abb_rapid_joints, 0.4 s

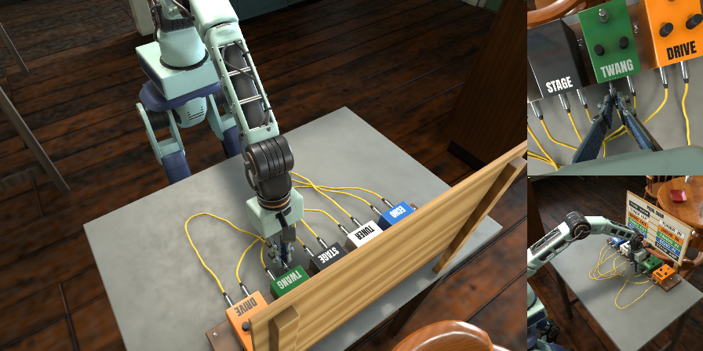R joints 10 58 1 67 0 46 -8, 692 -104 57, 15 0 -99, -3 -100 0, 12. Torso joints 391. Base. Camera 1004 -338 769, -56 35 -75, 55 83 -2
MoveAbsJ [10.2,57.8,1.3,67.5,0.2,46.0,-8.2], vmax, fine, tool0;
g_MoveTo 12.2;
Set_torso [390.5];
Set_base [0.0,0.0,0.0];

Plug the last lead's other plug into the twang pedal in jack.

MoveAbsJ [9.8,62.1,1.3,58.8,0.2,49.6,-7.9], vmax, fine, tool0;
g_MoveTo 0.0;
Set_base [-0.2,0.0,0.0];
